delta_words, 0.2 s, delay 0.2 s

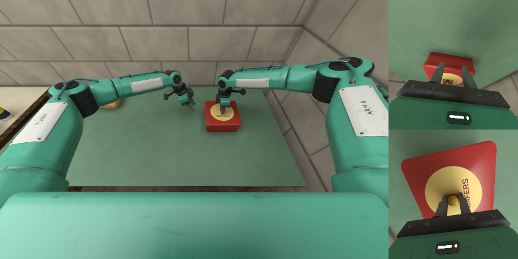R 171 573 550, 9 100 0, 1 0 -100, 27. L -4 543 552, 47 88 0, 0 0 100, 44. Base. Head 0 54. Camera 665, 0 82 58, 100 0 0

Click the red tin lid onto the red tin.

R right 1 up 5 tipaway 0 close 27 L right 0 B500500500
